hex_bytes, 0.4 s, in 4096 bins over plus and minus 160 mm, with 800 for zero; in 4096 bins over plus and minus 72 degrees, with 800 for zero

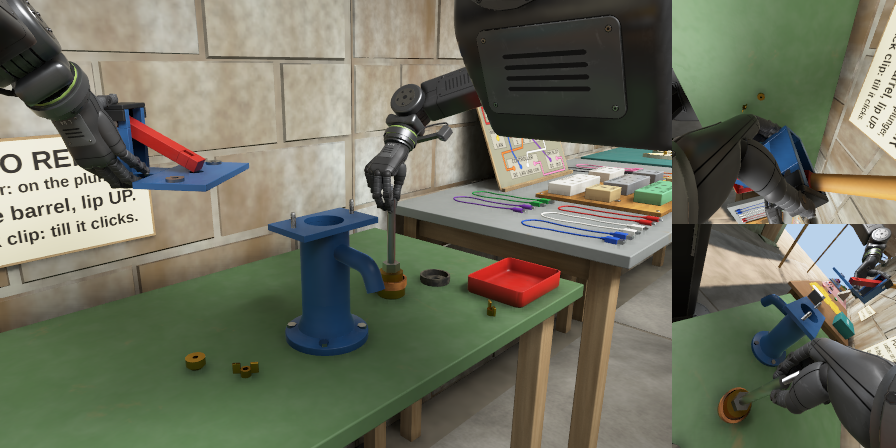R 98 232 949, 1 100 1, -63 1 -78, 8, tips 12 27 104, 20 50 105, 5 46 104, -8 34 48, -18 34 44. L -281 68 665, 15 7 99, -7 -99 8, 81, tips 13 10 103, 19 -95 102, 4 -94 105, -10 -96 100, -24 -82 89. Base. Camera 414, -1 27 96, 100 2 0

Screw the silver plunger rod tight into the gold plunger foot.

80B7F4803804800C8CFFF80D8437D97FC7EC7EC8017D37E27F48097F77FA8157FB7FA8038008008008000B2800800800800800800800800800800800800800800800800800800
